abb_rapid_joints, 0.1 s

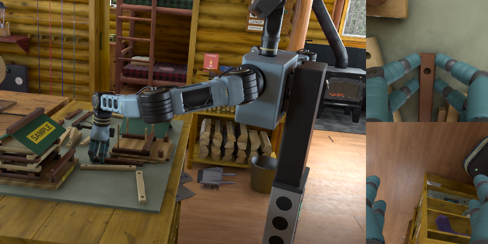R joints 91 118 -92 92 -90 89 29, 231 -648 134, 0 0 -100, -59 81 0, 112, tips 19 -66 131, 19 66 131, -19 66 131, -19 -66 131. L joints 75 51 -89 80 -102 75 -36, 548 315 26, 8 4 -100, 39 -92 0, 14, tips 19 16 129, 19 -14 129, -19 -17 129, -19 16 129. Torso joints 776. Base. Camera -208 1324 629, 37 -87 -34, -91 -42 8
T_ROB_R: MoveAbsJ [90.7,117.7,-91.8,92.4,-90.3,88.8,28.7], vmax, fine, tool0;
T_ROB_R: g_MoveTo 111.7;
T_ROB_R: Set_thumb [18.6,-65.9,131.1];
T_ROB_R: Set_index [18.6,65.7,131.2];
T_ROB_R: Set_middle [-18.6,65.7,131.2];
T_ROB_R: Set_ring [-18.6,-65.7,131.2];
T_ROB_L: MoveAbsJ [74.8,50.9,-88.9,79.9,-101.8,74.8,-36.3], vmax, fine, tool0;
T_ROB_L: g_MoveTo 13.9;
T_ROB_L: Set_thumb [18.7,15.8,129.0];
T_ROB_L: Set_index [18.6,-14.3,128.8];
T_ROB_L: Set_middle [-18.6,-16.8,129.2];
T_ROB_L: Set_ring [-18.6,15.7,129.0];
Set_torso [776.0];
Set_base [0.0,0.0,0.0];

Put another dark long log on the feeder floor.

T_ROB_L: MoveAbsJ [75.5,51.4,-88.6,80.9,-101.7,75.6,-36.0], vmax, fine, tool0;
T_ROB_L: g_MoveTo 0.0;
T_ROB_L: Set_thumb [18.7,4.9,124.7];
T_ROB_L: Set_index [18.6,3.5,120.8];
T_ROB_L: Set_middle [-18.6,2.1,121.2];
T_ROB_L: Set_ring [-18.6,-3.5,120.9];
